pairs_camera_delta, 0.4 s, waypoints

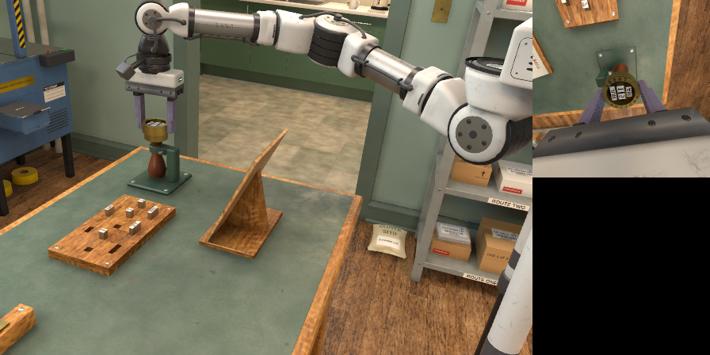R -238 -115 1004, -8 89 45, -97 -18 18, 58. Base. Camera 497, 8 -89 -44

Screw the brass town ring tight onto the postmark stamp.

position x=-1 y=+1 z=-2 rotation rx=-4.8 ry=+49.8 rz=+25.6 grip=-10 | base forward=+0 left=+0 turn_left=+0.0
